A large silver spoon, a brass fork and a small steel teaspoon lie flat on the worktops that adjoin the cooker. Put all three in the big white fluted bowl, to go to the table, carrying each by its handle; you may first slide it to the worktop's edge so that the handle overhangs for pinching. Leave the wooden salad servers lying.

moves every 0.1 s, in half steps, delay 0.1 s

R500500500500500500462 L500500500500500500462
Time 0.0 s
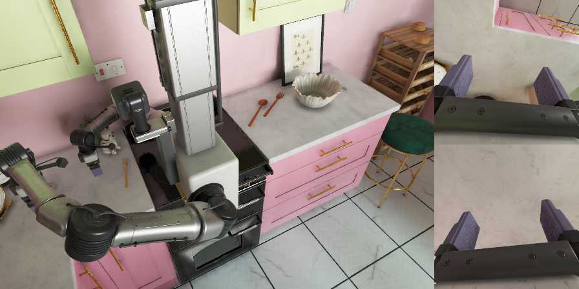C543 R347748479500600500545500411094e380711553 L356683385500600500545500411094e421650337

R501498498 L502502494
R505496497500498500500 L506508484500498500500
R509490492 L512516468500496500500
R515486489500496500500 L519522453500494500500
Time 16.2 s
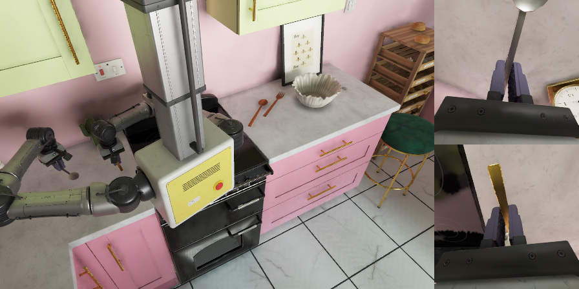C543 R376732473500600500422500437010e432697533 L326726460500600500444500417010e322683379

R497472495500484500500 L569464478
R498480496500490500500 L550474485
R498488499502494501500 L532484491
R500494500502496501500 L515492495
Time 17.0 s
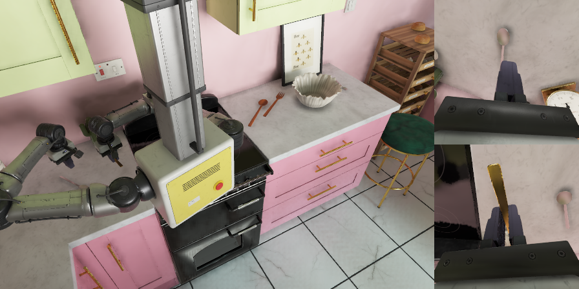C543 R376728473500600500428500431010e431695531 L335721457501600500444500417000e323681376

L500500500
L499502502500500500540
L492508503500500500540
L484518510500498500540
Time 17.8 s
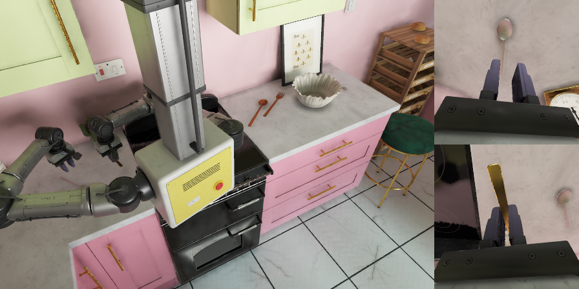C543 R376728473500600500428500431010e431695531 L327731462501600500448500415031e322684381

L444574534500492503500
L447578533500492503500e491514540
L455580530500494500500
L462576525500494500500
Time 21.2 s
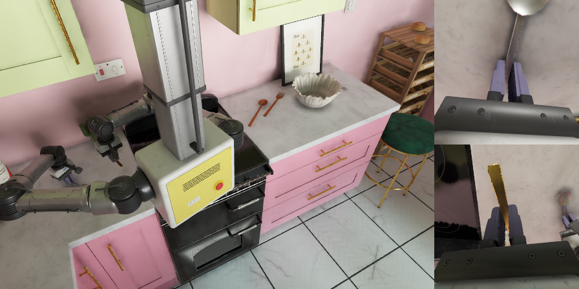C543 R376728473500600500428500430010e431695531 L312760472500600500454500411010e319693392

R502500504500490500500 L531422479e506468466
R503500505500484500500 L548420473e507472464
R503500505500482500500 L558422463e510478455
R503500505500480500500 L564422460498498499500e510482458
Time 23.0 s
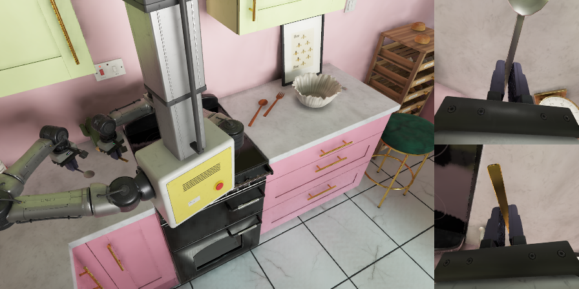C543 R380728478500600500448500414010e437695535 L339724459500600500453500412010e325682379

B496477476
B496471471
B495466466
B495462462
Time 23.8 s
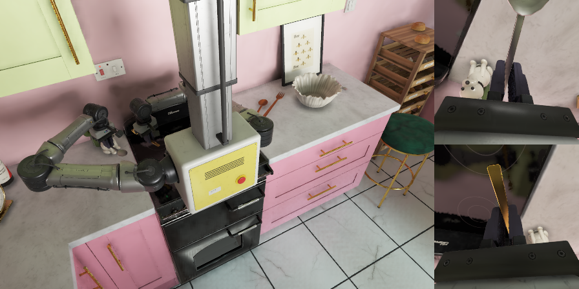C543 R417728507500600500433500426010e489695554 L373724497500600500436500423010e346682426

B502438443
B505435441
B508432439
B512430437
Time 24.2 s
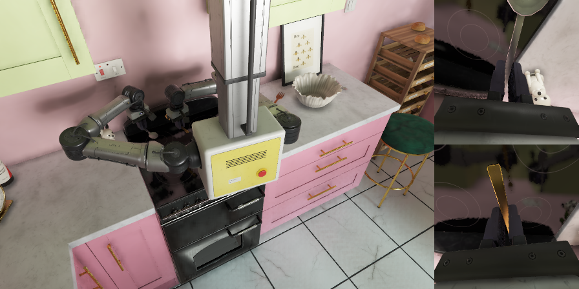C543 R454728531500600500421500438010e533695566 L409724529500600499424500435010e370682465

R502500501 B515429436
B518428435
B523428434
B527430435
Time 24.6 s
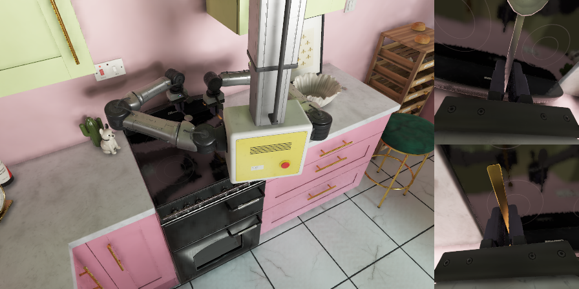C543 R497728556500600500411500454010e582695576 L453724562500600499413500451010e402682508

B529432435
B531435436
B533438437
B535442440
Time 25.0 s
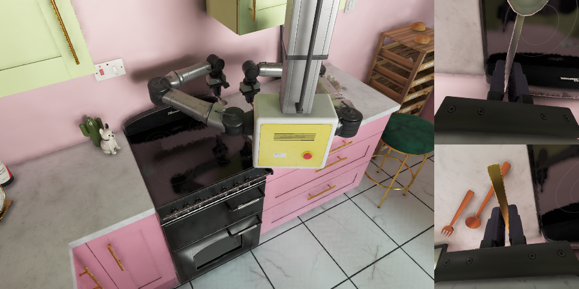C543 R549728580500600500403500475010e629695581 L507724596500600500405500470010e440682549

B537446442
B536451444
L498500499501498498500 B535456447
B534462451
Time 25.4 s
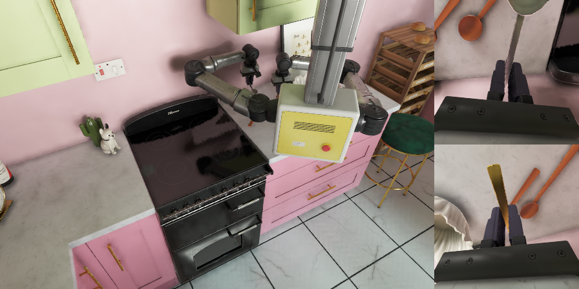C543 R589728596500600500400500491010e668695583 L550724618500600500401500486010e476683583

L497500500500500500500 B533466455
B531470459
B528475463
B524479467
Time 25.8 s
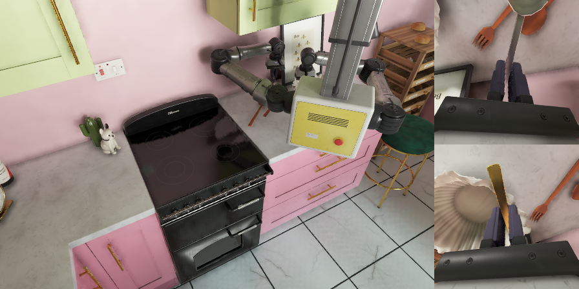C543 R615728604500600500400500502010e695695582 L579724631500600500400500497010e504683606

B520483472
L497500497 B517487478
B513490483
B509493489
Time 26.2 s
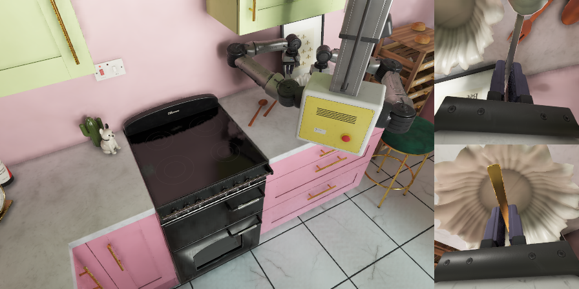C543 R633728609500600500401500511010e709695581 L599724638500600500400500506010e520683618

B505497494
hold
hold
hold
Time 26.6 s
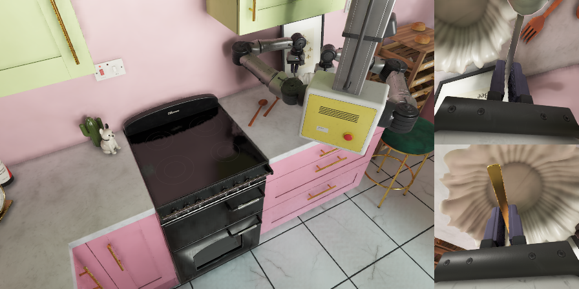C543 R635728609500600500401500512010e711695581 L602724639500600500400500507010e522683620

hold
hold
hold
hold
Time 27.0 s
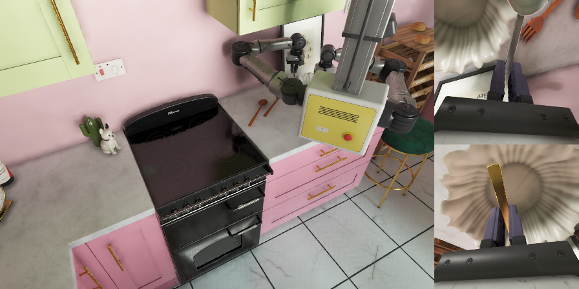C543 R635728609500600500401500512010e711695581 L602724639500600500400500507010e522683620

R496510499492504501500e497492500
R493522499482508503500e493494502
R487538497469514505500e486518504
R481552497459518507500e475546507
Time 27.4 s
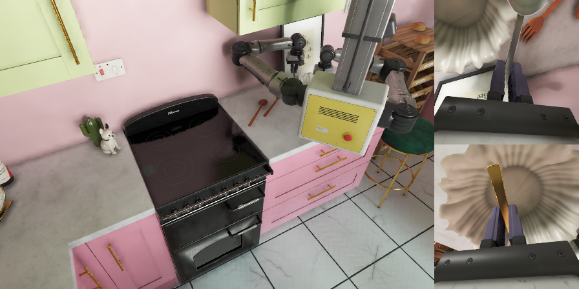C543 R635731609499600491401500516010e709696581 L602724639500600500400500507010e522682620

R480560496454520510500e473564506
R480556496457520513500
R484552497468514509500
R490544499479508506500
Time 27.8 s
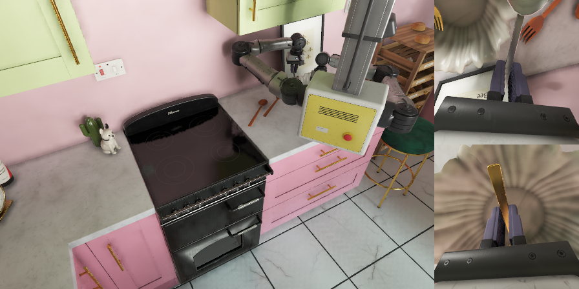C543 R630743608488591461404500530010e704709582 L602724639500600500400500507010e522683620

R496530499
R498516499497502500513
R500506500
hold
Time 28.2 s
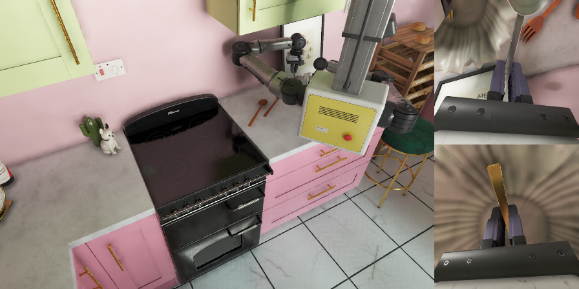C543 R629749608485588455405500532010e703712582 L602724639500600500400500507010e522683620

hold
hold
hold
hold
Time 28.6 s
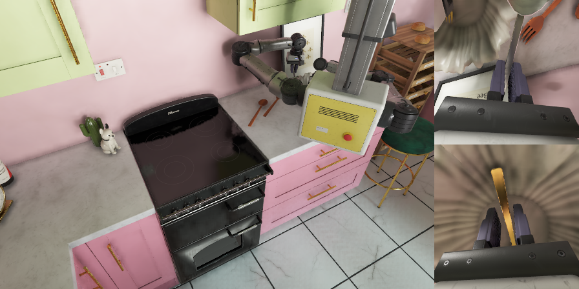C543 R629749608485588455405500532023e703712582 L602724639500600500400500507010e522683620

hold
R502492504
R503482508502500501500
R504464514508500499500
R505448515515500495500
R511432512525500493500 L503500500
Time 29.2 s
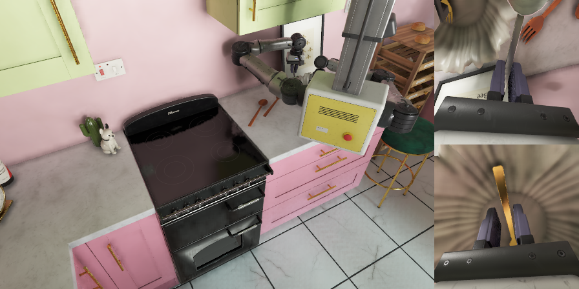C543 R630743610486590459405499532023e703707582 L602724639500600500400500507010e522683620

R518424507532500491534 L510500498500498500500
R534430495533500489500e539430492 L521498494500494500500
R550442480528500490500 L533494492500490500500
R568460464519500493500 L549494490500488500500
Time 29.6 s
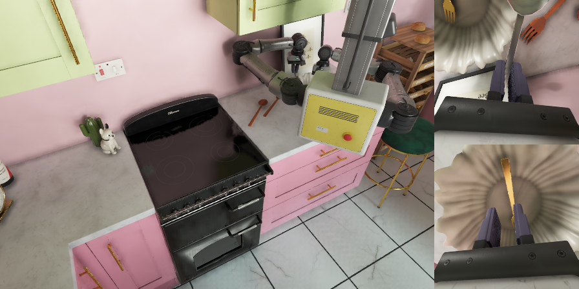C543 R635728610493598480405499532023e712694580 L605723638500600500400500504010e526681622

R582476455512500495500 L560496486500484500500
R590484448507500498500 L570502481500480500500
R590486448504500498500 L572508481500480500500
R580490453503500497500 L569516478500480500500e566482528
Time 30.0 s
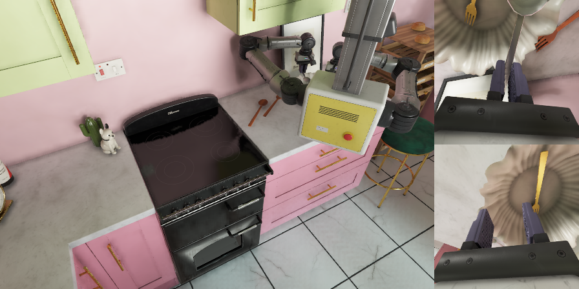C543 R655723599496599490405499532057e731691572 L620724635500600500401500489010e538677629

R567492460503498497500 L561522479498482499500e560486523
R548494470 L546520484498486499500
R530496481500500500500 L530516489500490500500
R514500493 L514508496
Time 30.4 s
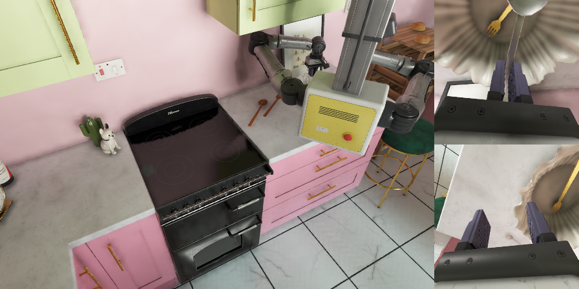C543 R665721593497600492405500531057e741691565 L630727631500600500402500479010e549675633

R504500498
hold
hold
L502512501507500501500
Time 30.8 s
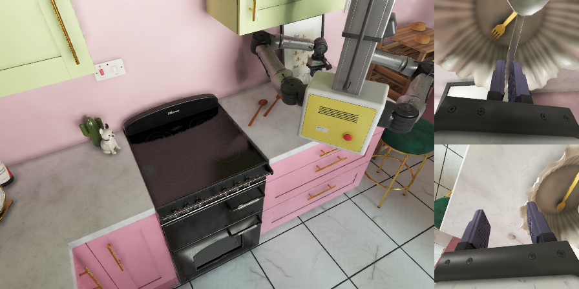C543 R666721592497600491405500531057e741691564 L631728631500600500402500478010e549675633

L503524503516500503500
L507542504529500507500
L510554504537500509500
L510560504540500509500
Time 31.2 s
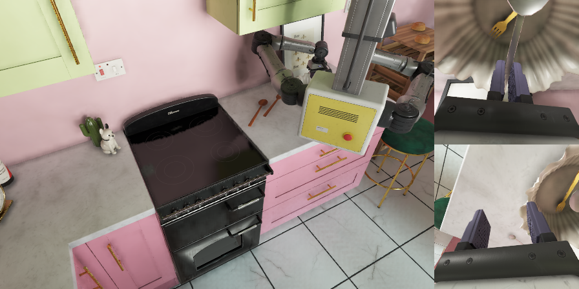C543 R666721592497600491405500531057e741691564 L632736632495598519403500478010e555676635

L509558505539500507500
L506548505527500505500e543508511
L503536503516500503500
L502524501
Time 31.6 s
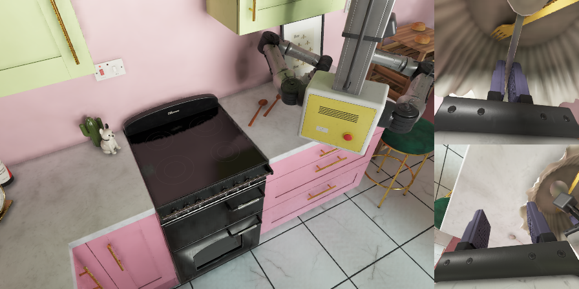C543 R666721592497600491405500531057e741691564 L633747632492592539403501478010e563678637

L500516500502500501513
hold
hold
hold
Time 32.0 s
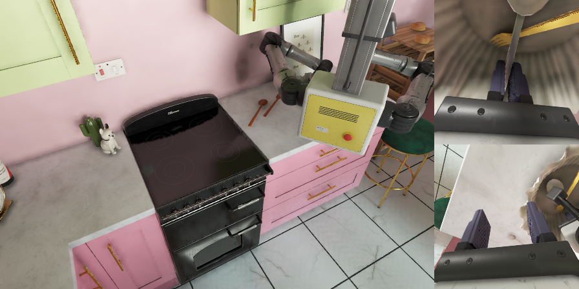C543 R666721592497600491405500531057e741691564 L633749632491591540403500478010e564679638

hold
hold
hold
hold
hold
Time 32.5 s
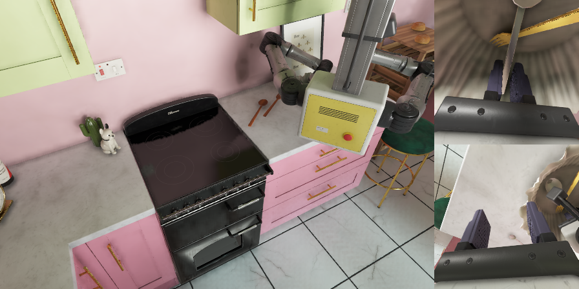C543 R666721592497600491405500531057e741691564 L633749632491591540403500478023e564679638

hold
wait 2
L501492496
L501482493
L502468489493500499500
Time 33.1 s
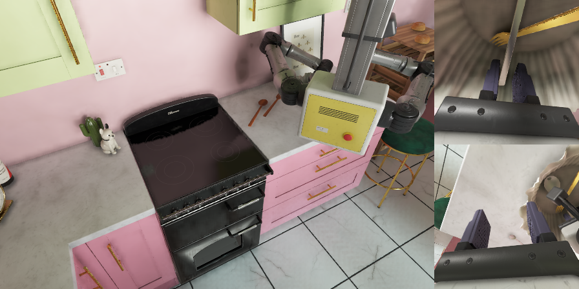C543 R666721592497600491405500531057e741691564 L634746631491592539402500478023e564678638

L505454488484500497500
L509442492476500495500
L516438500471500493534
L528442517471500493500
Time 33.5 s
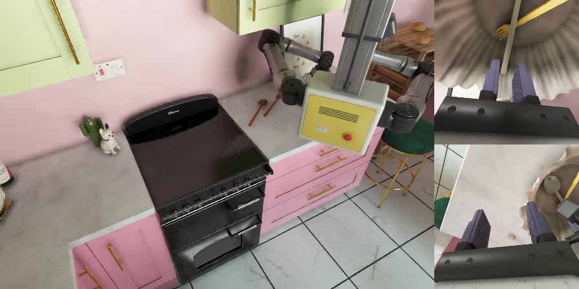C543 R666721592497600491405500531057e741691564 L636734630495597522402500478023e560674636

L542450534474500493500
L556464551483500496500e536490505
L564474564490500496500e553488506
L570486566494500498500e564496508
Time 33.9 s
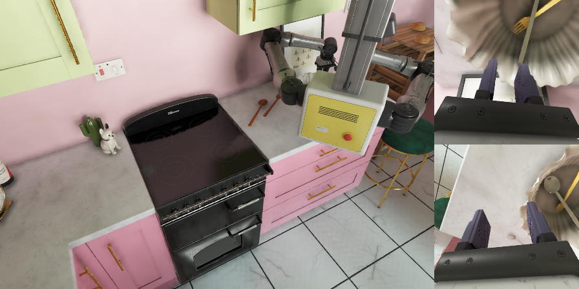C543 R666721592497600491405500531057e741691564 L647727640498599511403500478038e566672636

L570500563496500499500
L570520556496500499500
L570538550496500499500
L570554545496500499500
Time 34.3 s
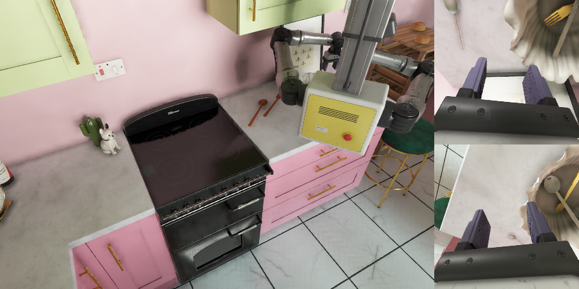C543 R666721592497600491405500531057e741691564 L663731653498600506403500478057e582676638

L569564542496500499500
L571568541496500499500
L569570539497500497500
L565570535497500497500
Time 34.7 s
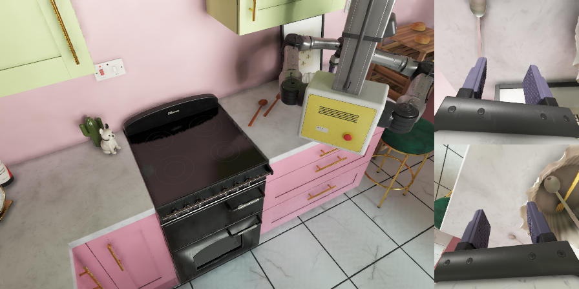C543 R666721592497600491405500531057e741691564 L677744661499600502403500478057e599686638

L556572530
L541566523498500499500
L527558515
L512544508
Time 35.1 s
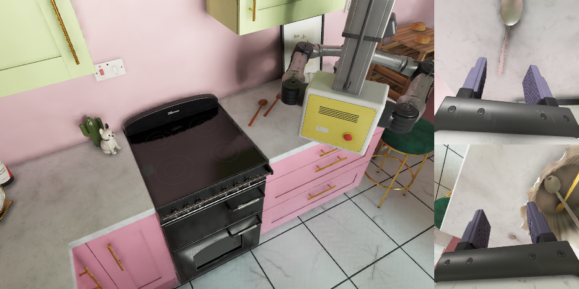C543 R666721592497600491405500531057e741691564 L686757666500600500403500478057e611696636

L503530503
L500514500
L500504500
hold
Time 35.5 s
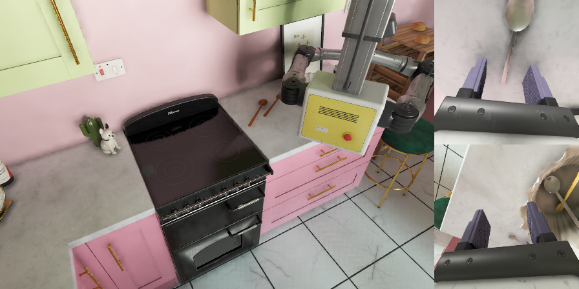C543 R666721592497600491405500531057e741691564 L686761666500600500403500478057e612698635

hold
L500506500499500502477
L500512500
L501516498
L501518498
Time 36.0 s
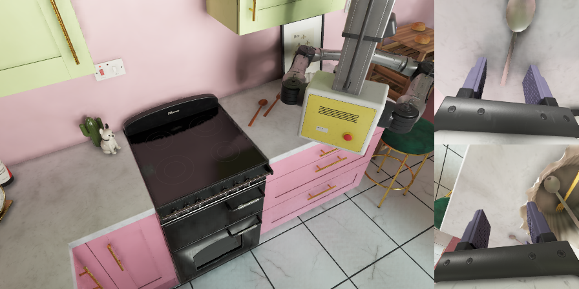C543 R666721592497600491405500531057e741691564 L686763666500600500403500478046e613700635

L500514500
L500508500
L502504501
L502504501500500500467
hold
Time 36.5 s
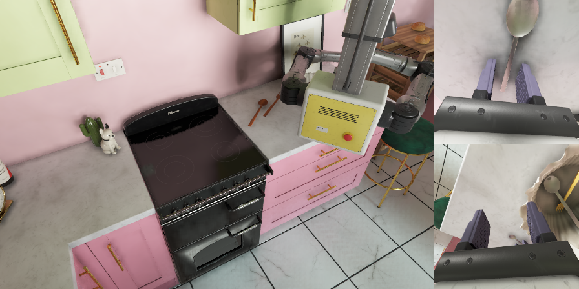C543 R666721592497600491405500531057e741691564 L687765666500600500403500478033e613701635

hold
hold
hold
hold
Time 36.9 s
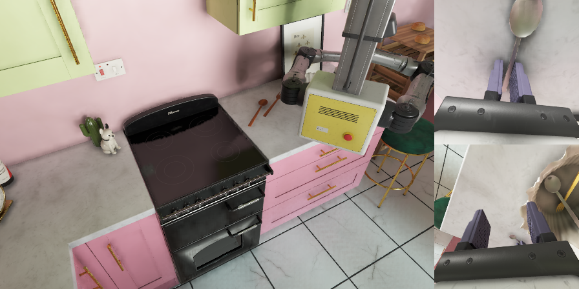C543 R666721592497600491405500531057e741691564 L687765666500600500402500478008e614701635

hold
hold
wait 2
L498498499
L498488499
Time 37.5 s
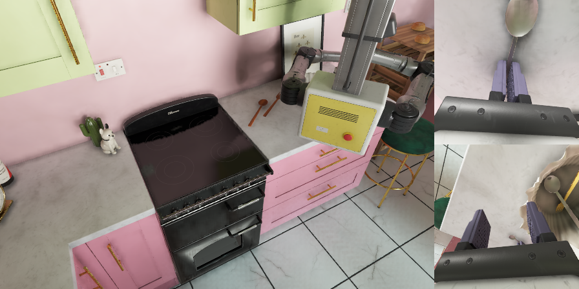C543 R666721592497600491405500531057e741691564 L687765666500600500403500478007e613701635

L497466497
L491446495
L479432487500498500500e465448509
L464424477500494500500
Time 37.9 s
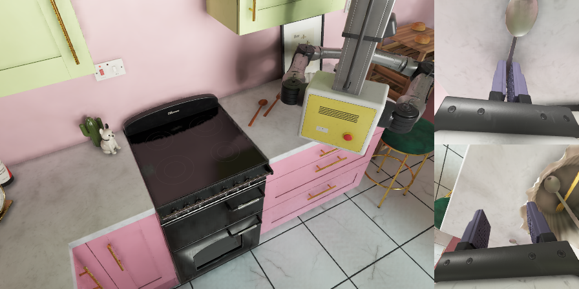C543 R666721592497600491405500531057e741691564 L684753664500600500403500477007e609694636

L449422464500492500500
L439424457499492502500
L433426452499490502500
L431430451497490500500
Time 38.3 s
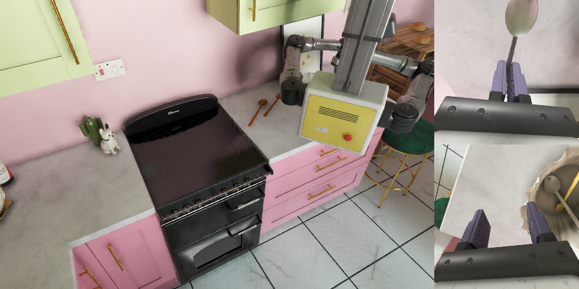C543 R666721592497600491405500531057e741691564 L671737655500600500405500470007e593682639

L427442450497490500500
L421456447499490502500
L415472445499490502500
L410484445500488500500e406482489
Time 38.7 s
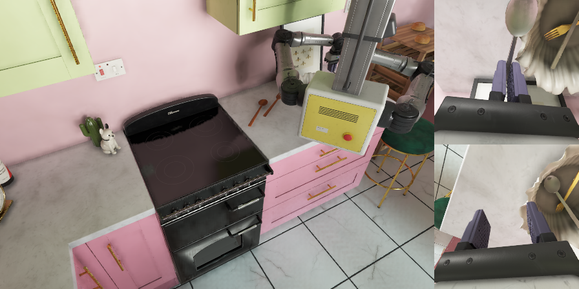C543 R666721592497600491405500531057e741691564 L656728645500600500407500464007e575676638

L405494444500488500500e404488485
L405498444499490502500e405496481
L416502448497492500500e416504480
L427502455497492500500
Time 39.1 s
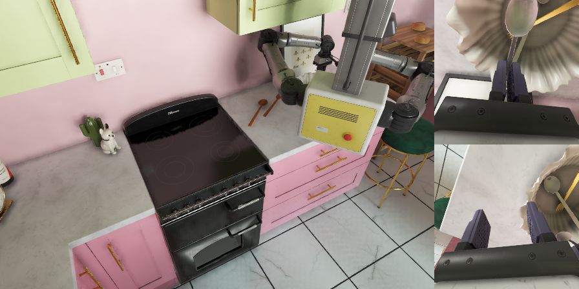C543 R666721592497600491405500531057e741691564 L635728633500600500410500457007e555674635

L448502468499494502500
L466502481499496502500
L484500491
hold
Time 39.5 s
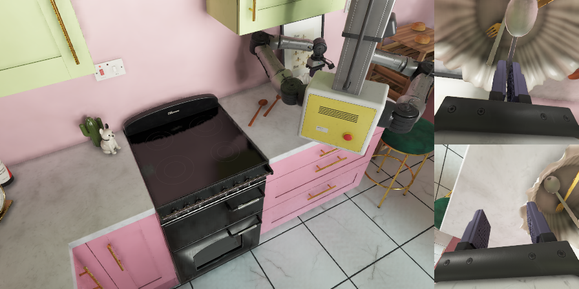C543 R666721592497600491405500531057e741691564 L629728629500600499411499454007e547675632

hold
hold
L496506502509500502500
L492514503518500507500
L486524507529500515500
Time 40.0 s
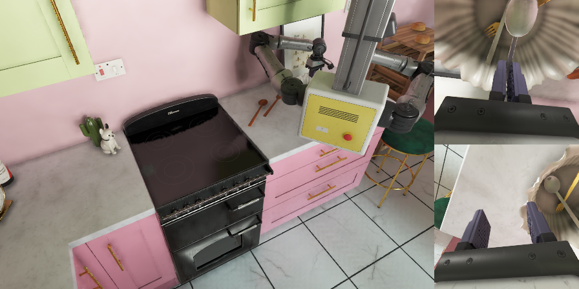C543 R666721592497600491405500531057e741691564 L628729629498600504411500454007e548675632

L481532513540500521500
L475538513546500524500
L475538513548500524500e545488510
L477536512548500524500e549494514
